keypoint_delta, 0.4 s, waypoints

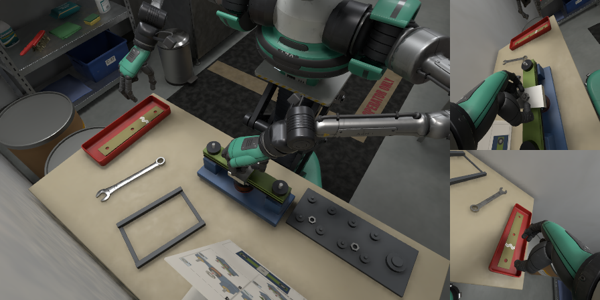R -273 589 669, 1 100 0, -75 1 -67, 54, tips 15 12 125, 24 81 125, 7 81 125, -10 40 66, -22 39 60. L 32 588 383, 1 100 0, 96 -1 -29, 16, tips 17 -25 106, 17 -69 108, 7 -44 73, -10 -40 65, -21 -39 58. Base. Camera 1542, -2 80 60, 100 3 0

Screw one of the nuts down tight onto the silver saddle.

R500500500496500497503500503t500501500i500500500m500500500r500500499l500500500 L501500500504500527498500474t500501500i500500500m500500500r500500500l501500501 B500500500
